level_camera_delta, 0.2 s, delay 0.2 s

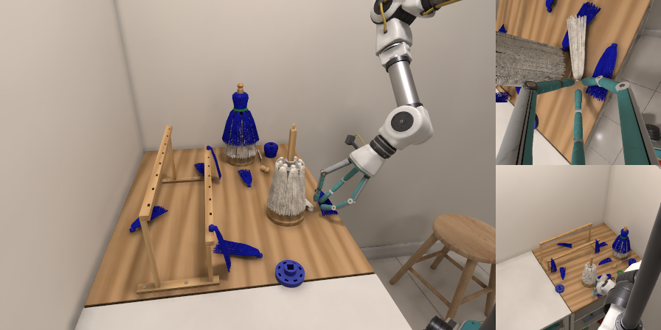R 212 477 638, -56 82 7, 82 57 -6, 18, tips 0 -15 199, 13 8 199, -13 7 199. Base. Camera 518, 0 49 87, 100 -1 0

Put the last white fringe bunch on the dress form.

R483524502499498499501t500500500i501501500m499501500 B500500500
